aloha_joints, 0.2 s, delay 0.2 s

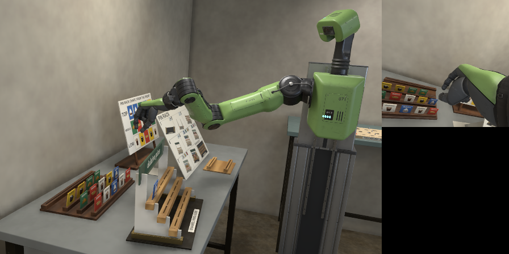R joints 30 61 91 -113 77, 433 -649 258, 6 -31 -95, -23 -93 29, 0, tips 20 40 124, 21 67 126, 5 34 76, -9 33 67. Torso joints 666. Base. Camera 1479 -117 552, -92 -31 -23, -33 94 7
[0.524, 1.057, 1.586, -1.967, 1.344, 0.00, 0.020, 0.040, 0.124, 0.021, 0.067, 0.126, 0.005, 0.034, 0.076, -0.009, 0.033, 0.067, 0.666, 0.000, 0.000, 0.000]

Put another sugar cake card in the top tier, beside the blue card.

[0.525, 1.057, 1.590, -1.969, 1.343, 0.00, 0.019, 0.040, 0.124, 0.021, 0.067, 0.126, 0.005, 0.034, 0.077, -0.010, 0.032, 0.068, 0.666, 0.003, 0.000, -0.125]
